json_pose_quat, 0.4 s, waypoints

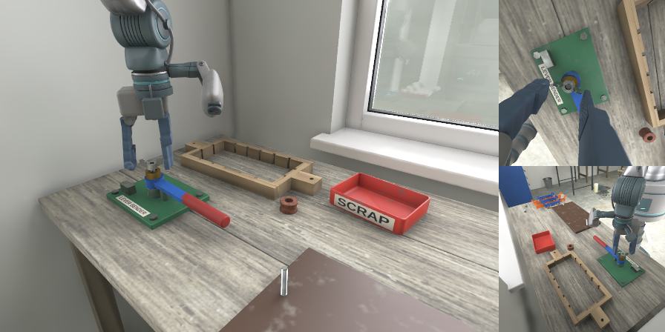R 675 99 91, 1 0 -100, 55 -83 0, 54. Camera 226 -277 333, 84 36 -42, 38 -92 -3
{"arm": {"position": [0.675, 0.099, 0.091], "rotation": [0.001, -0.957, -0.289, -0.004], "gripper": 0.054}}

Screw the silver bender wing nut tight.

{"arm": {"position": [0.635, 0.131, 0.091], "rotation": [0.002, -0.930, -0.368, -0.004]}}
